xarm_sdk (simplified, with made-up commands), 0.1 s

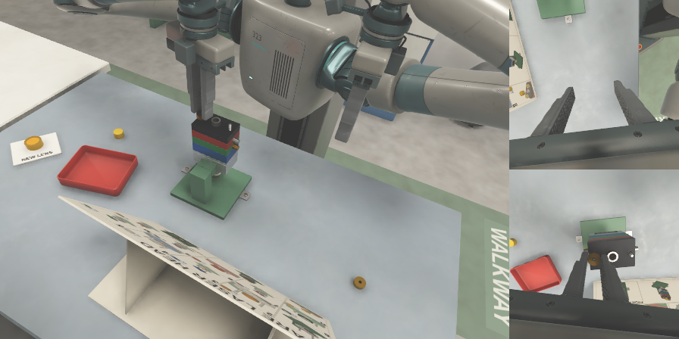R 431 64 1070, 0 0 -100, -5 100 0, 22. L 283 320 1115, 0 1 -100, -95 -31 0, 72. Camera 791 496 1495, -54 -41 -73, -68 73 9
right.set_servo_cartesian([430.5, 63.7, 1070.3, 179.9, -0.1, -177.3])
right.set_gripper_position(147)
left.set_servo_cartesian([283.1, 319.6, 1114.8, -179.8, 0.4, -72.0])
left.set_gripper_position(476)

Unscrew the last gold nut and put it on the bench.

right.set_servo_cartesian([429.9, 63.7, 1068.4, 179.9, -0.2, -141.3])
right.set_gripper_position(0)
left.set_servo_cartesian([280.8, 315.6, 1118.3, -180.0, 0.2, -73.1])
